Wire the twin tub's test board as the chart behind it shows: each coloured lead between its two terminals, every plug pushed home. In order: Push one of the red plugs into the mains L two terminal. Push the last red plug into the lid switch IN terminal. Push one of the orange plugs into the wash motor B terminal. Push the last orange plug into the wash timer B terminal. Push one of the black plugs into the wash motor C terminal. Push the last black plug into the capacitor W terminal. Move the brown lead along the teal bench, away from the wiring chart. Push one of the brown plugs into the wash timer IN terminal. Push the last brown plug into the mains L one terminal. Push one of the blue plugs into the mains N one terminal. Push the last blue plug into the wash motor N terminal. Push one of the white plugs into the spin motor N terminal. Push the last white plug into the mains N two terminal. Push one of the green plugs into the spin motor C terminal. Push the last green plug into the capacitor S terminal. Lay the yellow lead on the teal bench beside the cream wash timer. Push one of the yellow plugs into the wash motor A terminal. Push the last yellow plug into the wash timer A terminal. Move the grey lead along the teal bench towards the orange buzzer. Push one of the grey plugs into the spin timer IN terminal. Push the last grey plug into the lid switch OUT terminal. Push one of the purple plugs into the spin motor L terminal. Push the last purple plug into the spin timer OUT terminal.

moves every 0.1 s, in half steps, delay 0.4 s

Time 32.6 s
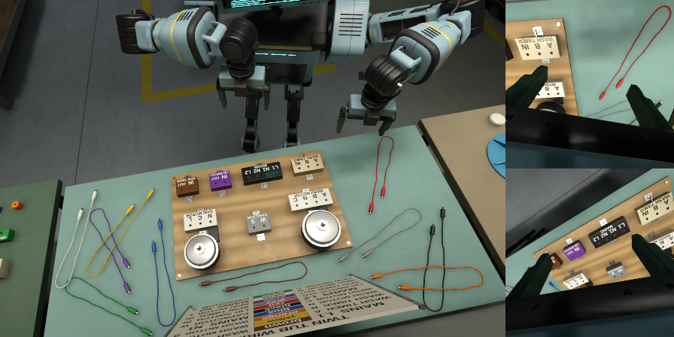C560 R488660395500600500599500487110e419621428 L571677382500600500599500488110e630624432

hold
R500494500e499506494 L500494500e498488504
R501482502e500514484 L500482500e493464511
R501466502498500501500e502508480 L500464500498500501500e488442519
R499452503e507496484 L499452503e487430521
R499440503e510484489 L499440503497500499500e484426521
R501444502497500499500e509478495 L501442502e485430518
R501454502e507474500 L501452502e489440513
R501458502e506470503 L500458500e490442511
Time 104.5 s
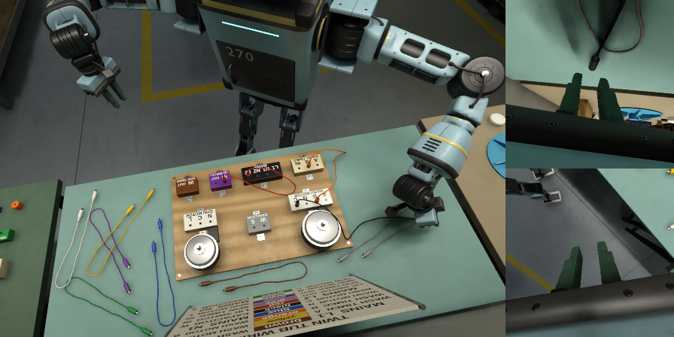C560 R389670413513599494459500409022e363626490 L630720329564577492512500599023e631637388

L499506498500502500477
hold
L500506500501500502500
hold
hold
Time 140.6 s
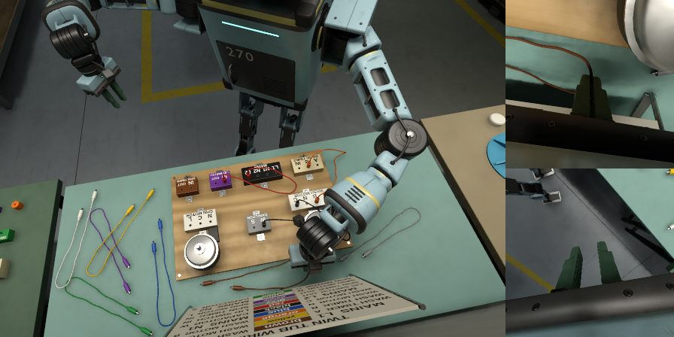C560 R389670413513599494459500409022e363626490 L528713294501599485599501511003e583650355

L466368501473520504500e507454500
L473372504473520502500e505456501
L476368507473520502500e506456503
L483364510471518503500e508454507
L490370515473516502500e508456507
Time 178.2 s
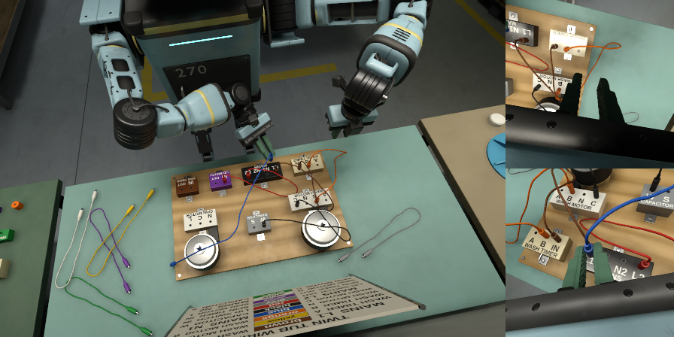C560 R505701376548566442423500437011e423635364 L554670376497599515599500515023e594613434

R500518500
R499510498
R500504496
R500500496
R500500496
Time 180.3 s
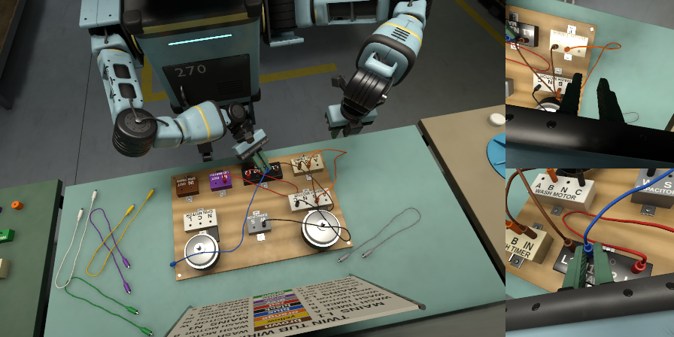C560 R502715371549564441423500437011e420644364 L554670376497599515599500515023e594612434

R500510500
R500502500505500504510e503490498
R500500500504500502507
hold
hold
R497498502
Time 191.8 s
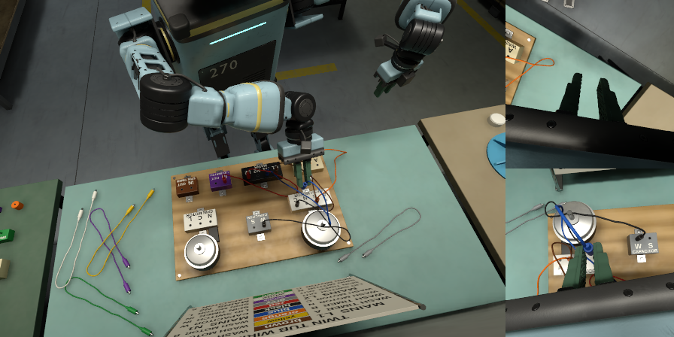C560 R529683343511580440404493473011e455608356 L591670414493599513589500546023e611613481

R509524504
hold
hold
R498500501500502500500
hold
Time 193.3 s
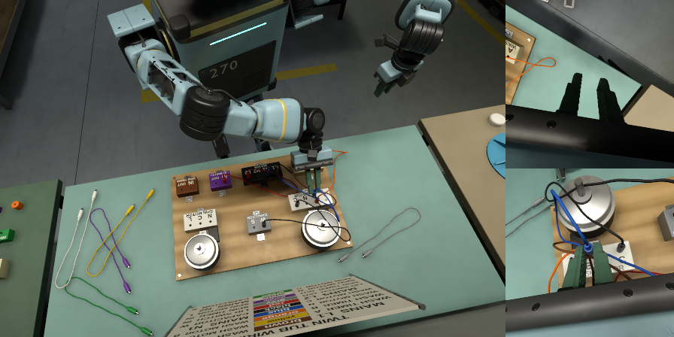C560 R536703345511574434401499483011e468623360 L591670413493599513589500546023e611613481

R500512500e504502502
R500512500e504502502
R502504499e501500502
hold
hold
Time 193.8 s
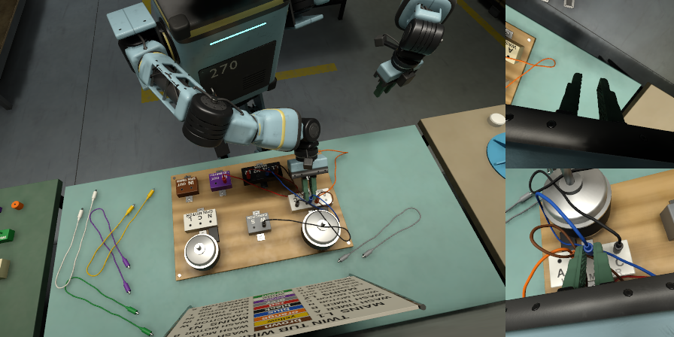C560 R535711344510573432401498483011e469629360 L591670414493599513589500546023e611613481

hold
hold
R502498499
R498498492
R495500484
R493500481
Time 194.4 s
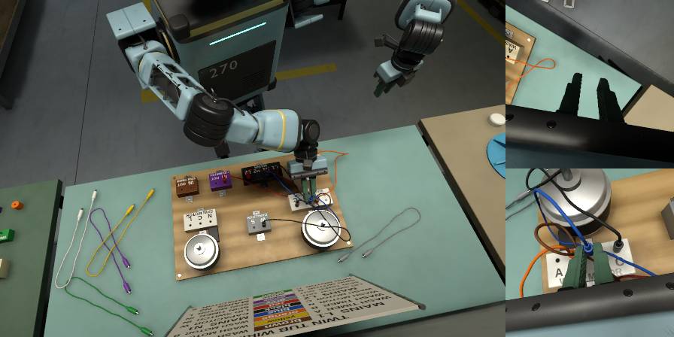C560 R535713344510573432401498483011e469629360 L591670414493599513589500546023e611613481

R494500482
R496496493
R499492505
R498494517
R499498522
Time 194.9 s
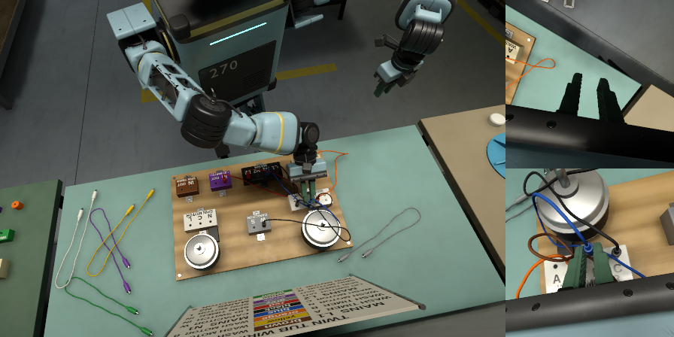C560 R534713341510573433401498483011e468629359 L591670413493599513589500546023e611613481

R499504514
R499508505
R498514501
R500518500
hold
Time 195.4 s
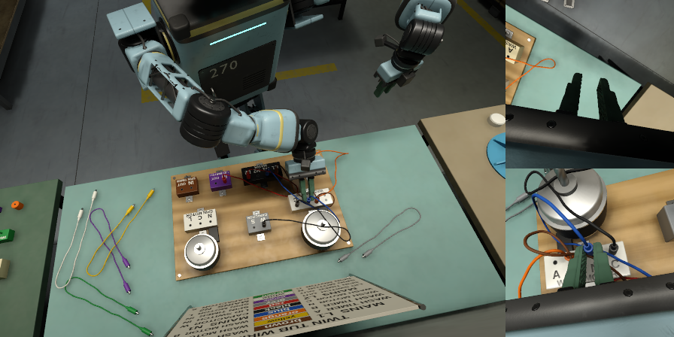C560 R533712344510573433401498483011e467628359 L591670414493599513589500546023e611613481

R500508500
hold
hold
R500512500
R500518500
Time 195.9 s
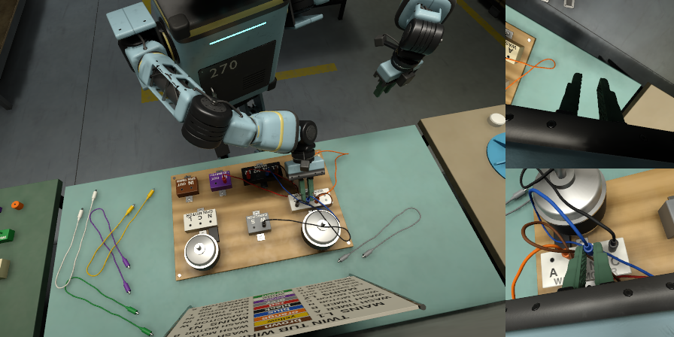C560 R533714344510573432401498483011e468630360 L591670414493599513589500546023e611613481

R500522500
R499526498
R499524498
hold
hold
R500510500
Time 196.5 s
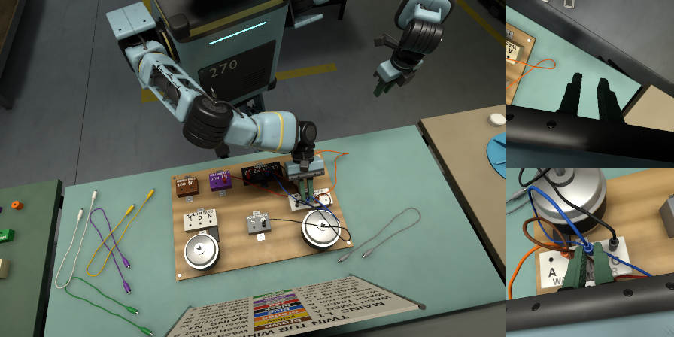C560 R533715344510572431401498483011e469631360 L591670414493599513589500546023e611613481

R500502500504498500510
R500500500504498500507
hold
hold
R499496503
R498478517e503478505
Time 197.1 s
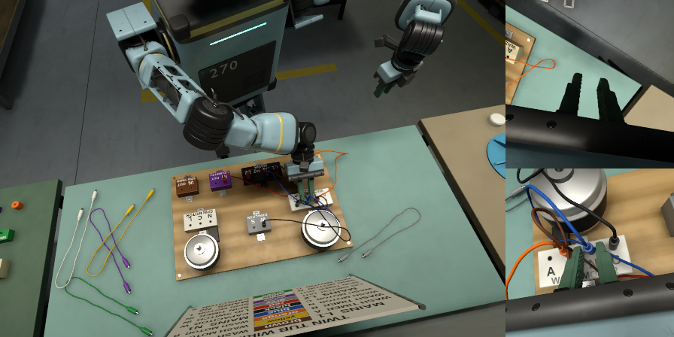C560 R533716344511573432402499483021e468631360 L591671413493599514589500546023e611613481

R496452533
R487420542
R475404540501502502504
R450402522507502500500
R424414500513502499500e416426468
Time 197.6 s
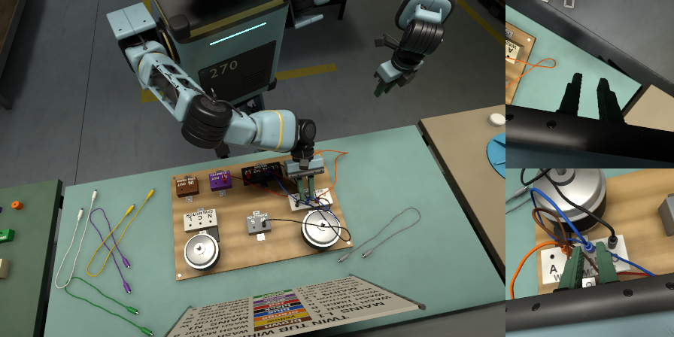C560 R533712346511573433402499482018e468629360 L591670413493599513589500546023e611613481

R396442489518502499500e391440459
R380472489522502501500e375464460
R372492491524502502500e363482464
R369500493526504501500e351490471
R367506494528504500500e344502482
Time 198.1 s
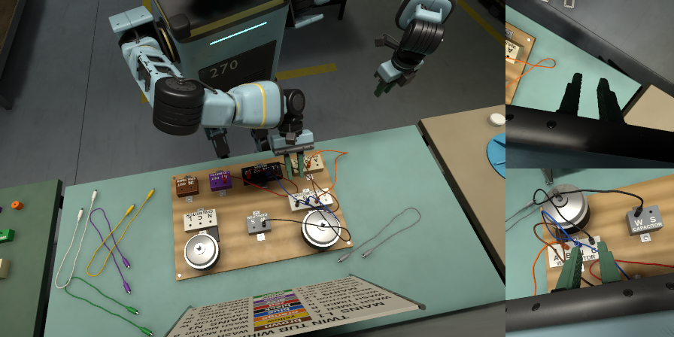C560 R520688352511577437401501483022e457611356 L591670414493599513589500546023e611613481

R369502493528504500500e337506498
R370500495529504502500e334514513
R367504499532504502500e333524530
R370502499531504501500e334534548
R370500499531504501500e341546565
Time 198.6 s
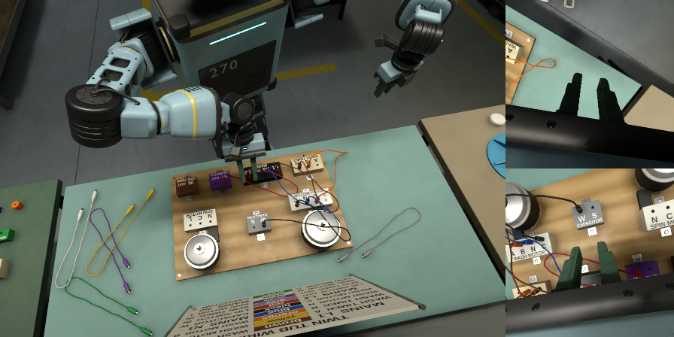C560 R486687350510589456401504486022e420606347 L591670413493599513589500546023e611613481

R371504501532504502500e356564575
R371500501532502502500e372576586
R368502500533504504500
R369502502533504504500
R369502502531504505500
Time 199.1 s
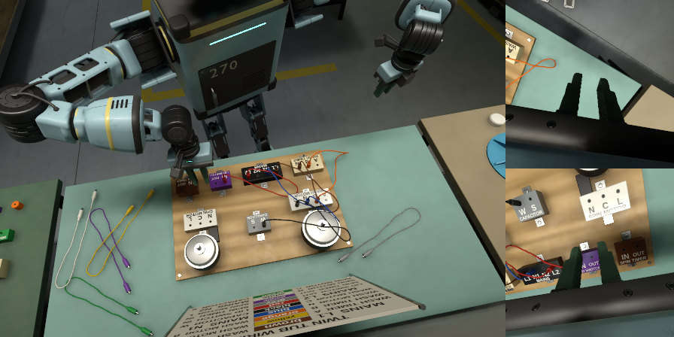C560 R451687350509598481401507491022e375614357 L591670414493599513589500546023e611613481

R369500502531504505500
R368500503529502506500
R369502505528502504500
R367502506528504504500
R367502506527504507500e483502542 Le500498500
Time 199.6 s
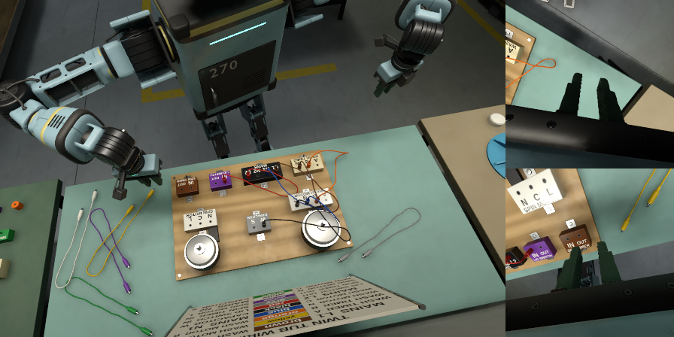C560 R416687350506599510400507496022e347633381 L591670414493599513589500546023e611613481

R369506505526502508500e487480533
R370516507525502506500e491470521
R383540506522502506500e494468513
R397566507520502507500
R421576504516500504500
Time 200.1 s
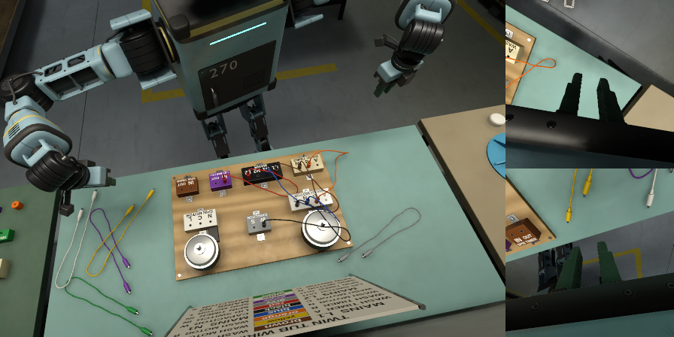C560 R381687352504594535400504500022e340641398 L591670414493599513589500546023e611612481

R445580504513500506500
R463566503507500505500
R476548502
R487526501
hold
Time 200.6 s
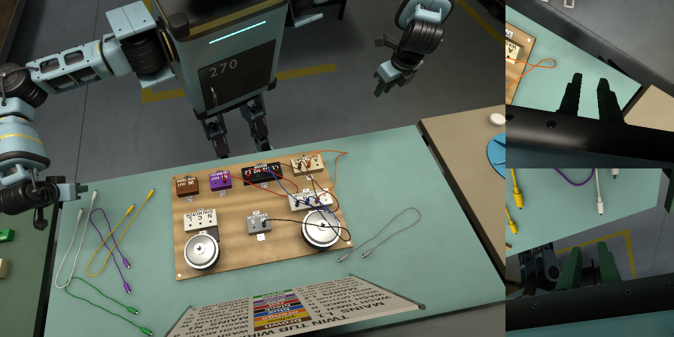C560 R355702354502586551400501502022e339636400 L591670414493599514589500546023e611612481

hold
R500500500
R498504501
R498520508507502500500
R498538517516504500500
R497552523521504500500
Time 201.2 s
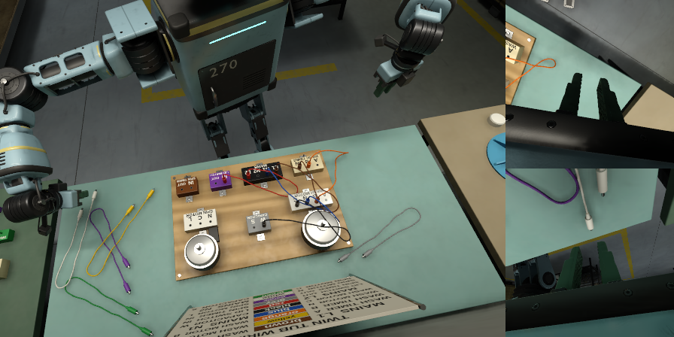C560 R350710355501585553400500502022e340636396 L591670414493599513589500546023e611612481

R497556523521504500500
R498552517515502498500
R498544508507502500500
R499532503503500501500
R500522500
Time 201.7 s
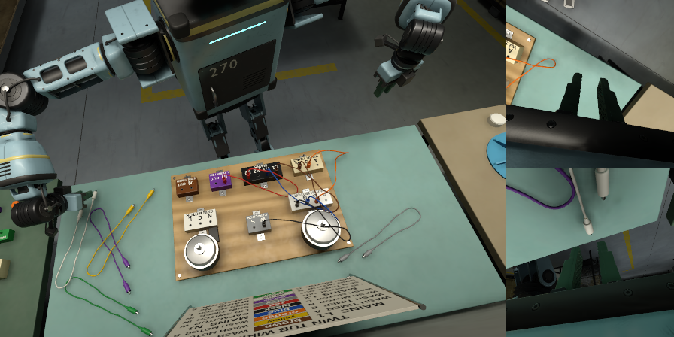C560 R350717358502579561400500504022e342636391 L591670414493599513589500546023e611612481

R500512500
hold
hold
R500504500498500501477
hold
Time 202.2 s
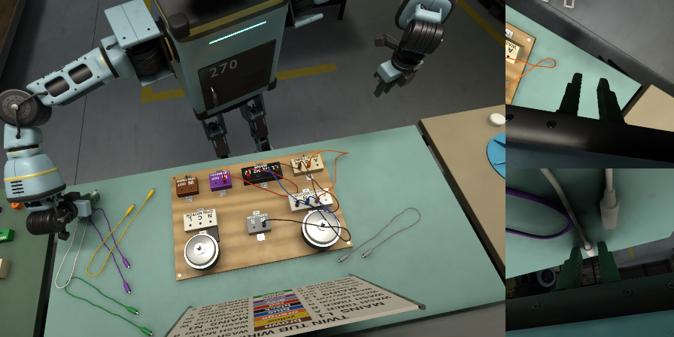C560 R349728360503574567400500505022e347638383 L591670414493599513589500546023e611612481

R498504501499500498500
hold
hold
hold
R503478501
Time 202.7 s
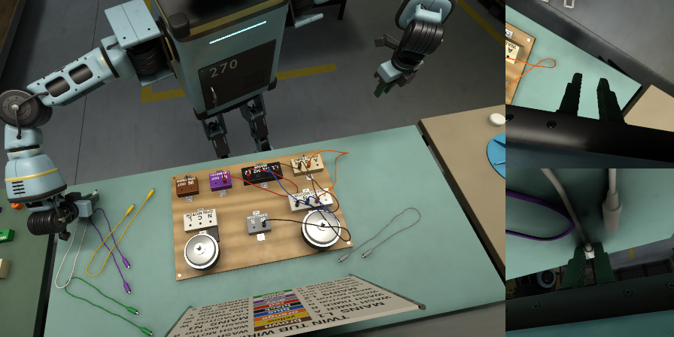C560 R350728360503574567400499505012e347638383 L591670414493599513589500546023e611612481

R507448500499500498500
R515416498493496488500
R520396498487492478500e465494571
R526384497482488469500e468500576
R534384494478484462500e476496570
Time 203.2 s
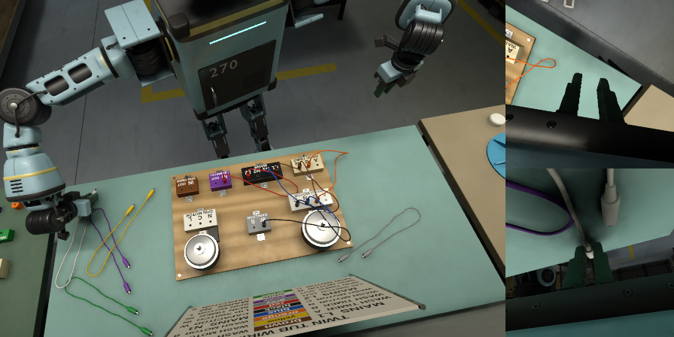C560 R350725360503574567400500505011e346638384 L591670413493599514589500546023e611612481

R554396489473482458500e484482549
R580418486470480457500e491484536
R606446480463476457500e494498525
R623474477459474457500e496510516
R628490477455474459500e497512511
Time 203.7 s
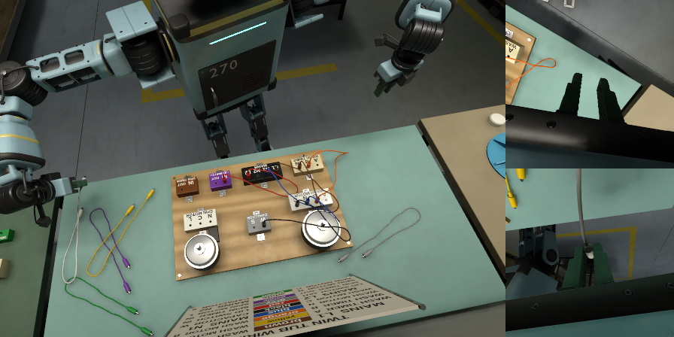C560 R357697359517582554403525493011e338636402 L591670414493599513589500546023e611612482

R628500477451476459500e499514510
R628502474447476461500e500514507
R630500473445474465500e500514500
R628500474443476470500e503510489
R629500476444478475500e506508478
